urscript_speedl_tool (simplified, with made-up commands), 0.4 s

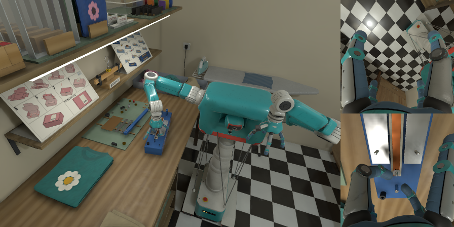R -57 858 966, 1 100 0, 59 -1 -81, 24, tips 0 -19 111, 91 0 113, 0 19 111, -89 0 114. L 452 609 657, 0 100 -1, -95 0 31, 126, tips 0 73 123, 73 0 123, 0 -73 123, -73 0 123. Base. Camera 1773, 2 58 81, 100 -4 0

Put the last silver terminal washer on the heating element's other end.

right: speedl(in_tool([0.001, 0.002, -0.045, 0.00, 0.00, 0.00]), a=5)
right: rq_move(206)
right: set_thumb([0.000, 0.000, 0.000])
right: set_index([0.006, 0.000, -0.007])
right: set_middle([0.000, 0.000, 0.000])
right: set_ring([-0.004, 0.000, -0.001])
left: speedl(in_tool([0.000, 0.000, 0.000, 0.00, 0.00, 0.00]), a=5)
left: rq_move(0)
left: set_thumb([0.000, 0.000, 0.000])
left: set_index([0.000, 0.000, 0.000])
left: set_middle([0.000, 0.000, 0.000])
left: set_ring([0.000, 0.000, 0.000])
set_base([0.000, 0.000, 0.000])
